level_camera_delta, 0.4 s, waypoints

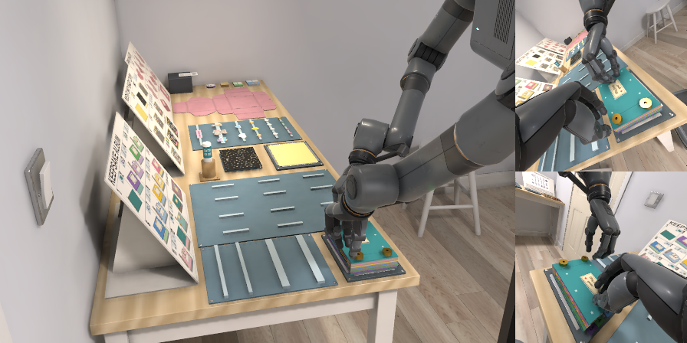R 210 597 998, 6 94 -33, -71 -19 -67, 10, tips 16 34 124, 25 60 124, 6 60 125, -13 40 67. L 169 583 877, 1 100 0, 28 0 -96, 20, tips 17 -29 124, 25 -65 125, 6 -65 124, -13 -40 66. Base. Camera 649, -1 42 91, 100 3 0

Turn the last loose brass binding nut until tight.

R500502501500500500503t499497500i500500500m500500500r500500499 L501512497t500500500i500500500m500500500r500500500 B500500500
